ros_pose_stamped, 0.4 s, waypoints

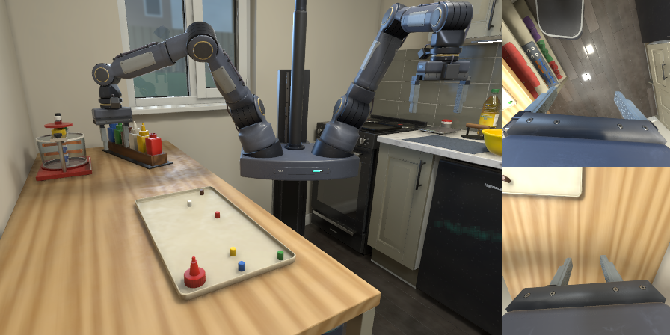R 271 -637 168, 0 0 -100, 60 -80 0, 54. L 431 308 305, 0 0 -100, 0 100 0, 110. Base. Camera 1267 -187 395, -96 0 -29, 0 100 0
right_pose: {position: {x: 0.2712, y: -0.6372, z: 0.1679}, orientation: {x: 0.949, y: 0.315, z: 0.000, w: 0.000}}
right_gripper: {position: 0.0536}
left_pose: {position: {x: 0.4312, y: 0.3083, z: 0.3052}, orientation: {x: 0.000, y: -1.000, z: -0.001, w: 0.001}}
left_gripper: {position: 0.1100}
base: {forward: 0.0000, left: 0.0000, turn_left: 0.000}

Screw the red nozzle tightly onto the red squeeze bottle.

right_pose: {position: {x: 0.3628, y: -0.6010, z: 0.1536}, orientation: {x: 0.798, y: 0.602, z: 0.001, w: 0.001}}
left_pose: {position: {x: 0.4312, y: 0.3082, z: 0.3051}, orientation: {x: 0.000, y: -1.000, z: 0.000, w: 0.001}}
base: {forward: -0.0001, left: -0.0001, turn_left: 0.000}
